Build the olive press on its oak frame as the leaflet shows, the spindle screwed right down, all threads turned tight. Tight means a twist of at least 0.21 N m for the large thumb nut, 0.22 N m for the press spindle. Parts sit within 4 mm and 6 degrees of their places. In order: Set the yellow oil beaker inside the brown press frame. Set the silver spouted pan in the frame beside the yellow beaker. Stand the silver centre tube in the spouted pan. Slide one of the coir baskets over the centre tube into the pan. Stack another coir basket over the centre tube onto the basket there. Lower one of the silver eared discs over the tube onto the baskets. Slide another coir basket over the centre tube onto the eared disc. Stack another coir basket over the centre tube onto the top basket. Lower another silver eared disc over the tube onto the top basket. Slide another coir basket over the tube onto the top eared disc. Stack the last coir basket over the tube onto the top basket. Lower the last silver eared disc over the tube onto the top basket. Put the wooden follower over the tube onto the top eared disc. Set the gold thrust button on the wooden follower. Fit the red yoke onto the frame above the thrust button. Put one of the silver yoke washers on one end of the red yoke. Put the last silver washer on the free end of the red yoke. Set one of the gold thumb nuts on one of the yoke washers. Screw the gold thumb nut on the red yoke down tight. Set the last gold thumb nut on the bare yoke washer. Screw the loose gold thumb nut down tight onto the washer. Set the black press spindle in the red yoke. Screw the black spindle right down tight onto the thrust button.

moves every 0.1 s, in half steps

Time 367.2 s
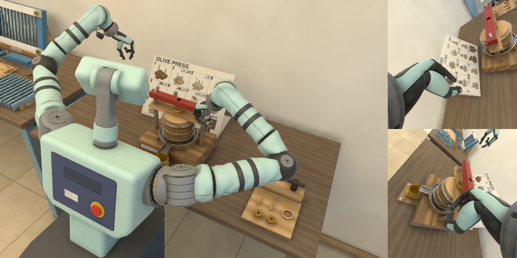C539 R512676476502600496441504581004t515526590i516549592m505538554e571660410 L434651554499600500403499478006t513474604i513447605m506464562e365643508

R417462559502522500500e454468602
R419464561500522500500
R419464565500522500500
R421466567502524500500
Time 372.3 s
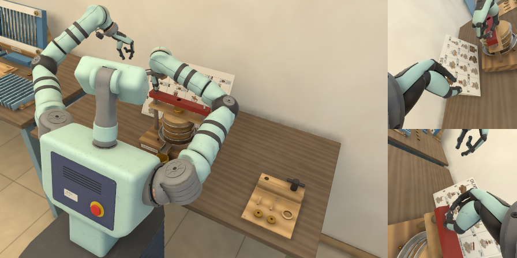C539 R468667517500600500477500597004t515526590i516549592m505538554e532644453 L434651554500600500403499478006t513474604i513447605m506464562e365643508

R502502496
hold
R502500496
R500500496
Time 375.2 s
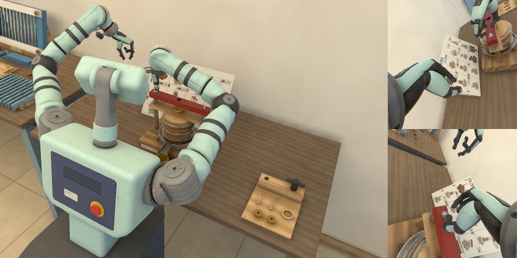C539 R469664517500600500482500598012t514522590i515556592m505537562e532642453 L434651554500600500403499478006t513474604i513447605m506464562e365643508

R559456463500532500500
R580476451500536500500
R592494446498536500500
R596502444498534500500e566490442
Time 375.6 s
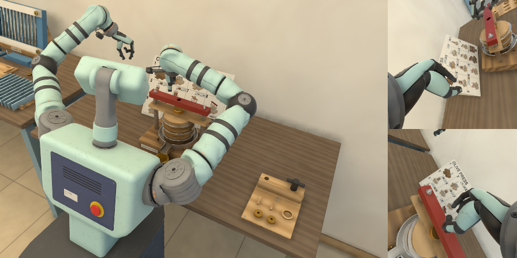C539 R487660506500600501509500600012t514522590i515556592m505536562e543634443 L434651554500600500403499478006t513474604i513447605m506464562e365643508

R596506442500534500500e563494437
R596506442498534498500e557490433
R598506442498536498500e551492432
R598504442498536500500
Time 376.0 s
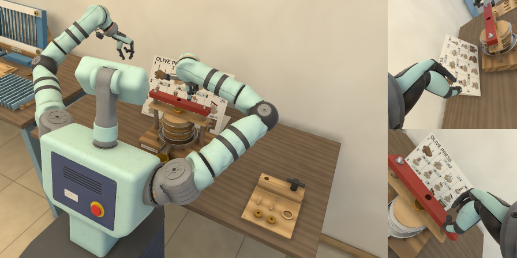C539 R508661494500600501534499594012t514522590i515556592m505536562e556632427 L434651554500600500403500478006t513474604i513447605m506464562e365643508

R595506440498536500500
R596508442498536498500
R596508442498536498500
R596510444498538500500
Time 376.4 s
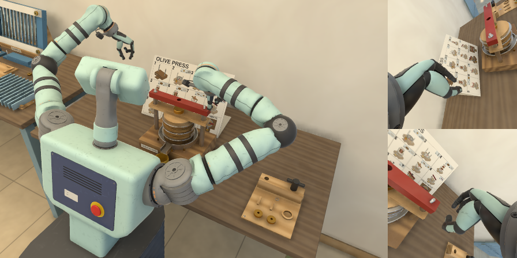C539 R528663482500600501558500581012t514522590i515556592m505536562e564631409 L434651554500600500403499478006t513474604i513447605m506464562e365643508

R596514444498538500500
R592518446498538498500
R590522448498538498500
R590526450500538498500
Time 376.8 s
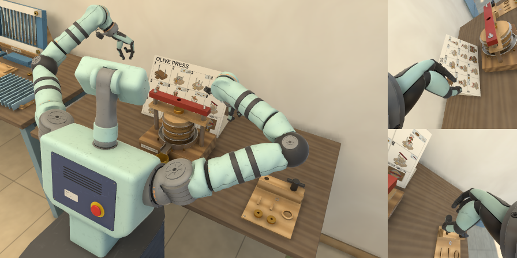C539 R549668471500600500579500561012t514522590i515556592m505536562e568633393 L434651554500600500403499478006t513474604i513447605m506464562e365643508

R586532451500538498500
R579544455498538500500
R569552460498536500500
R550554472500532498500
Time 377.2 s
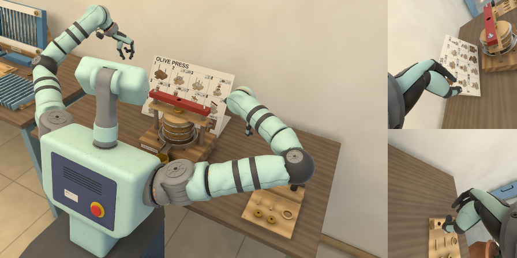C539 R565679462499600500593501537012t514522590i515556592m505536562e570637383 L435651554499600500403499478006t513474604i513447605m506464562e365643508

R529550484500526498500
R511532491500516498500
R502514496
R498502498500502500500
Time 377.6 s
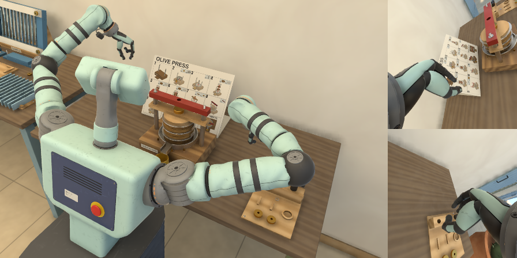C539 R568685460500600500596500528012t514522590i515556592m505536562e570639382 L435651554499600500403499478006t513474604i513447605m506464562e365643508

hold
R500498498
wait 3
R498496498
hold
R496496498
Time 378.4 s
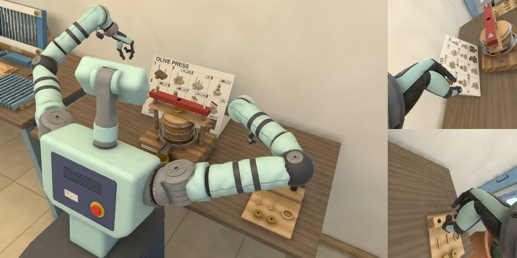C539 R568686460500600500596500527012t514522590i515556592m505536562e570639383 L434651554499600500403499478006t513474604i513447605m506464562e365643508

R496496500
hold
hold
hold
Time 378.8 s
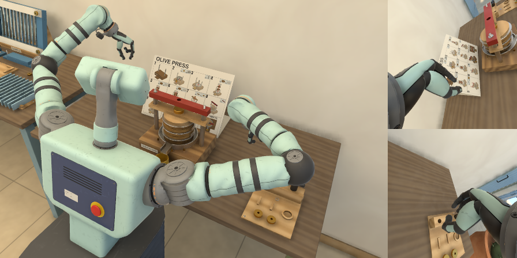C539 R567685461500600500596500527012t514522590i515556592m505536562e570639383 L434651554499600500403499478006t513474604i513447605m506464562e365643508

B498504500
B494515500
B488529500
B484540499
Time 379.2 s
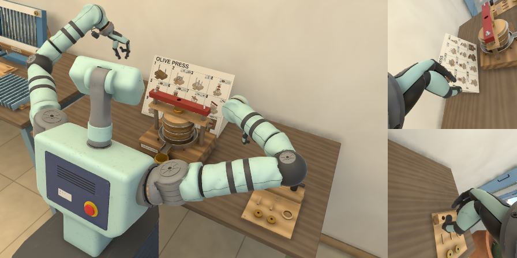C539 R559686461499600500596501527012t514522590i515556592m505536562e564639384 L427651555499600500403499478006t513474604i513447605m506464562e358643509

B482544499
B483540500
B488530500
B494514500
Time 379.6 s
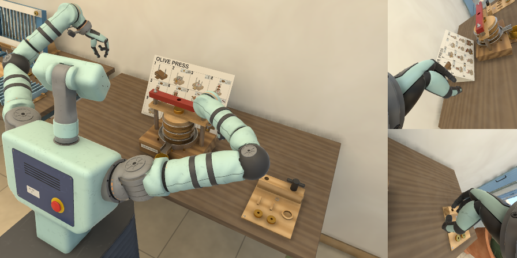C539 R539684463501600500596499527012t514522590i515556592m505536562e545639385 L406651557500600500402500478006t513474604i513447605m506464562e340643511

hold
hold
hold
hold
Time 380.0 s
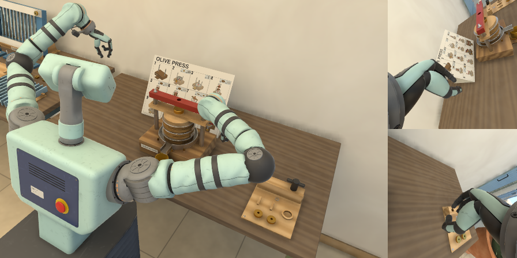C539 R543686462499600500596501527012t514522590i515556592m505536562e545639385 L410651556499600500402499478006t513474604i513447605m506464562e340643511

hold
hold
hold
hold
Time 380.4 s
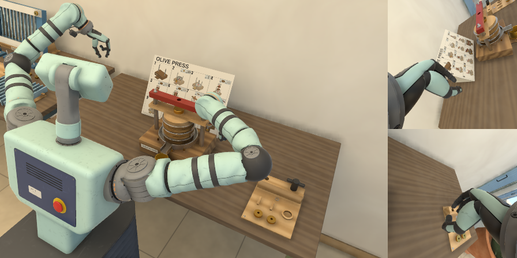C539 R541685463500600500596500527012t514522590i515556592m505536562e545639385 L409651556499600500402499478006t513474604i513447605m506464562e339643510

R517486489500506500500t500499500i499501499
R532480479500514500500
R550506470500524500500i500501500
R565542459500532500500
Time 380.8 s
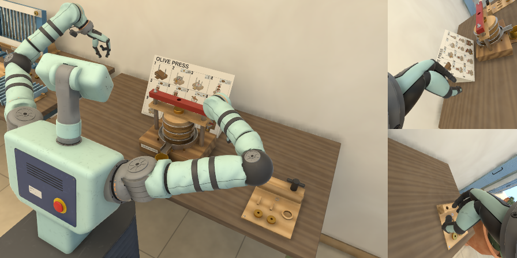C539 R550686458499600500599501514013t514521590i514557591m505536562e544639382 L409651556500600500402500478006t513474604i513447605m506464562e340643510

R574560452500536500500
R574564448500538498500
R572562446500538498500
R572558446502536498500
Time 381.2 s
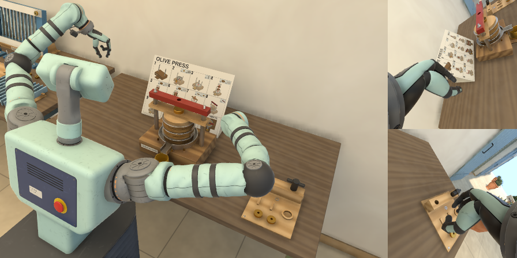C539 R566701446499600500599501485013t514521590i515558592m505536562e545642376 L409651556499600500402499478006t513474604i513447605m506464562e340643510

R574558450502534498500
R577558456500532500500
R577564464500532500500
R574568472500530498500
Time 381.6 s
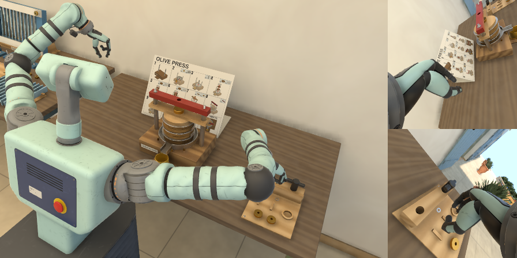C539 R583715437499600500592501461013t514521590i515558592m505536562e545646376 L409651556499600500402499478006t513474604i513447605m506464562e340643510

R555566481500522498500
R533558491500512498500
R514536497
R502514498
